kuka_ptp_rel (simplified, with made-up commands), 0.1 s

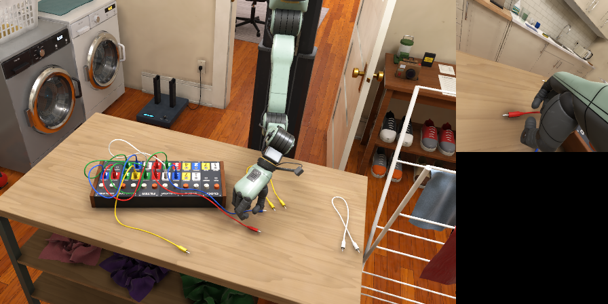R joints -12 27 94 -26 -84 40, 749 69 43, 15 1 -99, 84 -52 12, 10, tips 22 35 128, 24 76 130, 8 52 89, -14 48 79. Torso joints 600. Base. Camera 1662 220 993, -77 -20 -60, -30 95 6

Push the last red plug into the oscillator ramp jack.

PTP_REL {A1 -0.02, A2 -0.07, A3 -0.25, A4 -0.04, A5 0.26, A6 0.14}
GRIP(12.5)
